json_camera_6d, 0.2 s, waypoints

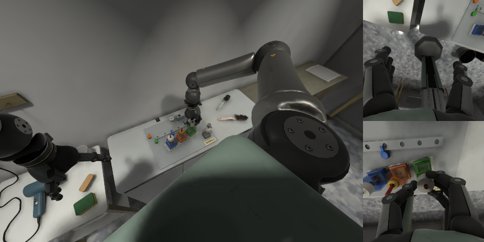R 66 10 817, 4 58 81, 88 -41 25, 30, tips 0 -21 144, 23 13 144, 0 27 147, -23 14 145. L -309 164 402, 0 60 80, 78 -50 38, 126, tips 0 76 145, 23 -74 147, 0 -74 147, -23 -74 147. Base. Head -39 53. Camera 801, 0 -60 -80
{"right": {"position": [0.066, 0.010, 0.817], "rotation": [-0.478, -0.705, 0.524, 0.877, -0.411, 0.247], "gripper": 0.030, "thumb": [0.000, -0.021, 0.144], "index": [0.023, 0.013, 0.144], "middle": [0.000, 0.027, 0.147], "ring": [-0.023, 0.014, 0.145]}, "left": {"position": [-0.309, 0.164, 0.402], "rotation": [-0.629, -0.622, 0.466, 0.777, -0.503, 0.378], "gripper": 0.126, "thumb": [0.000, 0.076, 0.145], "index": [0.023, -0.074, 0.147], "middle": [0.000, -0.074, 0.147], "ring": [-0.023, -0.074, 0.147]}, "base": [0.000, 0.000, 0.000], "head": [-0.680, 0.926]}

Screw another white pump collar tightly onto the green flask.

{"right": {"position": [0.065, 0.013, 0.821], "rotation": [-0.478, -0.705, 0.524, 0.877, -0.412, 0.247], "gripper": 0.015, "thumb": [0.000, -0.008, 0.140], "index": [0.023, 0.012, 0.143], "middle": [0.000, 0.007, 0.141], "ring": [-0.023, 0.012, 0.144]}, "left": {"position": [-0.310, 0.164, 0.402], "rotation": [-0.629, -0.621, 0.467, 0.777, -0.504, 0.377], "gripper": 0.126, "thumb": [0.000, 0.076, 0.145], "index": [0.023, -0.074, 0.147], "middle": [0.000, -0.074, 0.147], "ring": [-0.023, -0.074, 0.147]}, "base": [0.000, 0.000, 0.000], "head": [-0.679, 0.926]}
